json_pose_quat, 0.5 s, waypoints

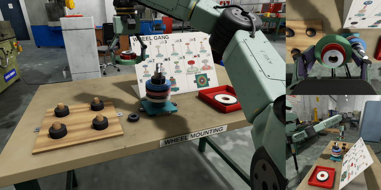R 795 5 200, 1 0 -100, -18 -98 0, 99. Base. Camera 188 247 359, 81 -40 -42, -45 -89 -3
{"arm": {"position": [0.795, 0.005, 0.200], "rotation": [0.000, 0.996, -0.090, 0.003], "gripper": 0.099}, "base": [0.000, 0.000, 0.000]}

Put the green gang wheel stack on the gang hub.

{"arm": {"position": [0.752, -0.088, 0.212], "rotation": [0.002, 0.996, -0.088, 0.005], "gripper": 0.090}}
